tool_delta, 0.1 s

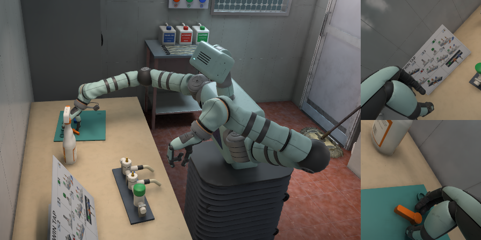R -439 954 1473, 0 100 1, -77 1 -63, 32, tips 13 17 104, 20 62 105, 5 61 106. L 46 641 848, 0 100 0, 96 0 28, 9, tips 12 -24 104, 13 -55 105, 6 -36 62. Base. Camera 973, 4 50 86, 100 -8 0

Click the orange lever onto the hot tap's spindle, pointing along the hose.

R500500500500500500490t500505500i500496500m500494499 L500500500500500500499t500500500i500500500m500500500 B500500500
